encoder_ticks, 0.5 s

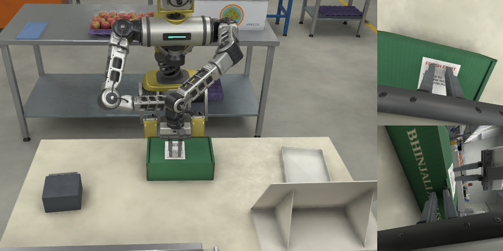R joints 44 17 -110 110 -37 -107 14, 384 -34 67, 98 -7 -21, 21 -1 98, 14. L joints 97 -6 -123 59 109 -62 56, 526 -44 98, 12 -1 -99, -7 -100 0, 22. Torso joints 416. Base. Camera 1730 -169 1062, -81 12 -57, 12 99 3
2551,2243,800,3297,1624,829,2212,14,3149,1978,654,2717,3283,1341,2686,22,416,0,0,2048

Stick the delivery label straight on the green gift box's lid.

2553,2244,801,3295,1626,831,2214,14,3225,2017,612,2971,3209,1428,2893,22,417,0,0,2048
